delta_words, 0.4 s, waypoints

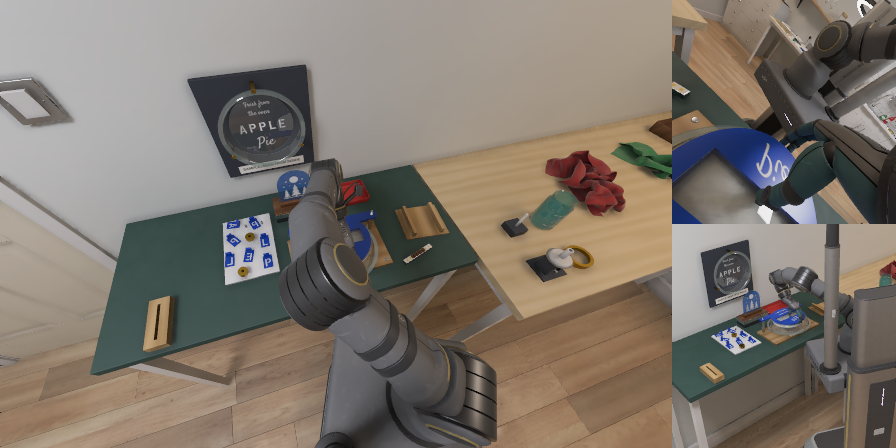R 25 572 326, 2 100 2, 28 1 -96, 60, tips 12 3 104, 20 76 105, 5 76 105. Base. Camera 1460, 0 80 60, 100 0 0

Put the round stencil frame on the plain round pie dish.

R up 1 tipaway 0 open 6t500497500i500503500m500504500 B500500500
